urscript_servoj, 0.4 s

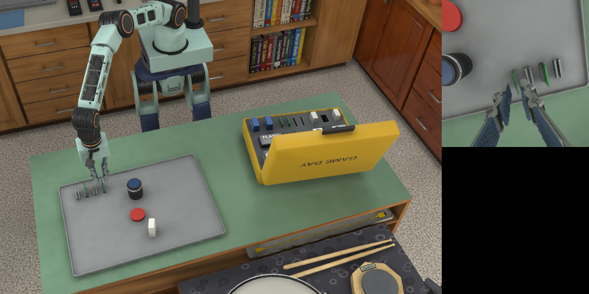R joints 46 61 21 56 -20 66 -28, 554 -397 955, 0 0 -100, 1 -100 0, 18. Torso joints 431. Base. Camera 1693 -384 2294, -63 24 -74, 33 94 2
servoj([0.8112, 1.0725, 0.3608, 0.9759, -0.3484, 1.1496, -0.4918])
rq_move(222)
set_torso([0.431])
set_base([0.000, 0.000, 0.0000])

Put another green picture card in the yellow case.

servoj([0.8075, 1.1111, 0.3496, 0.9828, -0.3528, 1.1027, -0.4892])
